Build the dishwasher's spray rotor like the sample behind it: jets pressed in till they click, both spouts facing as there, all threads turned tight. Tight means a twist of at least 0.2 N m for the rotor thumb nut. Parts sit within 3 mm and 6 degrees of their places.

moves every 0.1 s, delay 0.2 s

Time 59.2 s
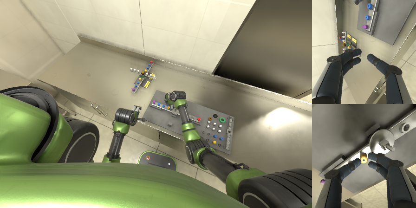C562 R530713361503600494559493419015t500485643i512517646m488517646e552649266 L470682336519564574484576438013t500516645i512486646m488486646e441647223

R563486458500508500500t500495502i500502501m500502501
R572499452500508499500t500495502m500502501
R575506450500509499500i500502501
R575510450500509499500
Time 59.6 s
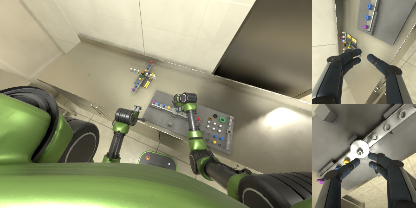C562 R546705351502600494553494415019t500482644i512518646m488518646e556652255 L470682337519564574484577438013t500516645i512486646m488486646e441647224

R575511450499509499500
R575512450499509499500
R576512450499509499500
R576513450500509499500
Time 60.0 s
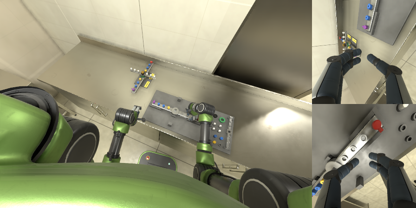C562 R570708335502600494544494410023t500480645i512519647m488519647e558655239 L470682337519564574484577438013t500516645i512486646m488486646e441647224

R575514450500509499500
R570515453500508499500
R564515456499507499500
R556513463499506499500
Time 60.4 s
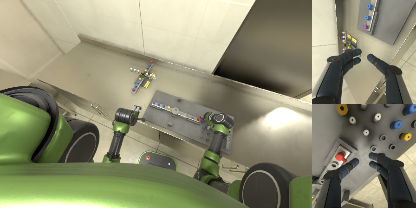C562 R595712319501600494534494406023t500480645i512519647m488519647e556655232 L470682337519564574484577438013t500516645i512486646m488486646e441647224

R547511469499506499500
R534511478
R522512485500503499500
R511509492
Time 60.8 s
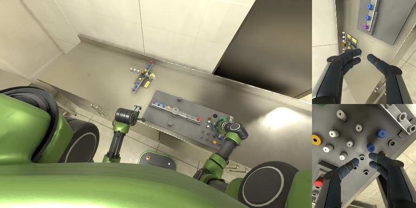C562 R614717306501600494527494404023t500480645i512519647m488519647e556655233 L470682337519564574484577438013t500516645i512486646m488486646e441647224

R505505496
hold
hold
hold
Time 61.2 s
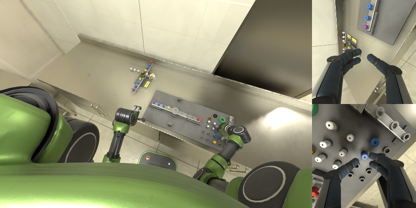C562 R618720304501600494526494404023t500480645i512519647m488519647e557655233 L470682337519564574484577438013t500516645i512486646m488486646e441647224

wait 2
R499504499500500499500
R499509499
R499513499
R500513499t500503500i500495500m500496500
R500510499t500504500m500495500
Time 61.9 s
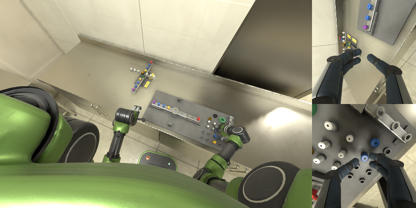C562 R618721304502600494526493404023t500480645i512519647m488519647e557655233 L470682337519564574484577438013t500516645i512486646m488486646e441647224

R500507499t500504500i500495500m500495500
R499504499t500501500i500498500m500499500
Rt500505498i500495498m500496498
Rt500509496i500492497m500493497
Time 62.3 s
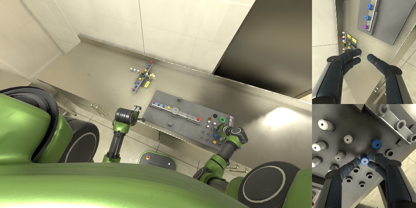C562 R618725304502600494526493404015t500483645i512515647m488515647e557655234 L470682337519564574484577438013t500516645i512486646m488486646e441647224

R500499500t500510496m500492497
R500492500i500493497
R499484500t500509497i500492497
R495478504m500492498
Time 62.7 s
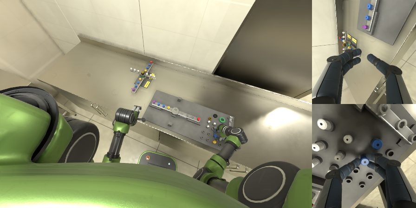C562 R618725304502600494526493404012t500485644i512514646m488514646e557655234 L470682337519564574484577438013t500516645i512486646m488486646e441647224

R488477509t500509497
R478479520m500492497
R468482529499499500500
R460484536
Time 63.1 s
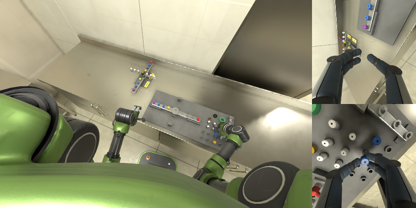C562 R616719306503600494526493404011t500485644i512513646m488514646e556655233 L470682337519564574484577438013t500516645i512486646m488486646e441647224

R456484540500499500500t500508497m500494497
R454484541i500493497m500494498
R453484542501499501500
R453488542
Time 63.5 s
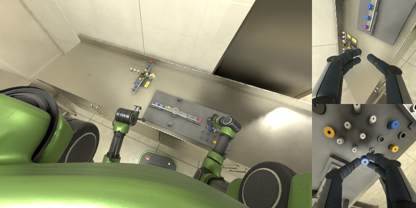C562 R603713317503600493527492404012t500485644i512513646m488514646e557655233 L470682337519564574484577438013t500516645i512486646m488486646e441647224

R454492541500498501500
R458496538
R463499533
R471502526
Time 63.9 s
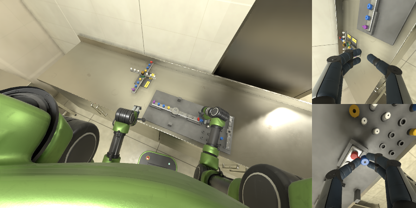C562 R588710332503600493528492404012t500485644i512513646m488514646e559655238 L470682337519564574484577438013t500516645i512486646m488486646e441647224

R479504519
R487503510
R494501504501500500500
hold
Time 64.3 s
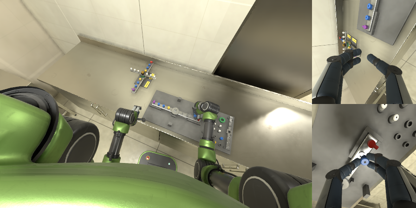C562 R578710340502600492529492405012t500485644i512513646m488514646e560654244 L470682337519564574484576438013t500516645i512486646m488486646e441647224

hold
hold
R500500499
hold
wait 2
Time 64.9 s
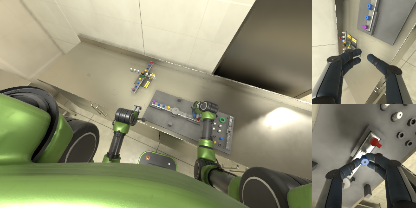C562 R578711341503600493529493404012t500485644i512513646m488514646e560654244 L470682337519564574484577438013t500516645i512486646m488486646e441647224

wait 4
R500504499
R500508498500500501500
R500511498
R500511498t500511496i500491497m500491497
R500510499t500518492i500485494m500485494
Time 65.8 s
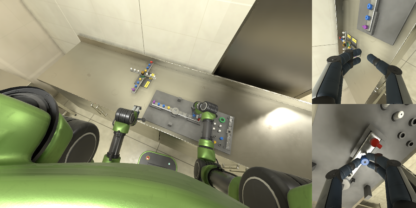C562 R578712341502600493529493404012t500485644i512513646m488514646e560654244 L470682337519564574484577438013t500516645i512486646m488486646e441647224

R500509499t500521489i500482492m500482492
R500510499t500521489
R500511499t500521490i500482492
R500512499m500482492
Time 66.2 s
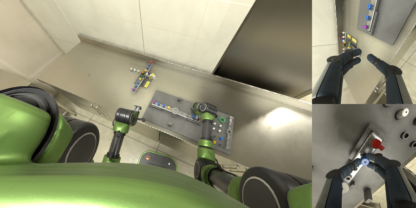C562 R578716341502600493529493404010t500486644i512513646m488513646e560654244 L470682337519564574484577438013t500516645i512486646m488486646e441647224

R500512499
R500513498
R500514498
R500514498
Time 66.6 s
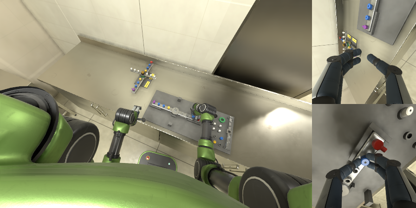C562 R578718342502600493529493404009t500487643i512513646m488513645e561654245 L470682337519564574484577438013t500516645i512486646m488486646e441647224

R500512498
R500506498
R500499498t500515493i500486495m500487495
R500497498t500505498i500495499m500495499
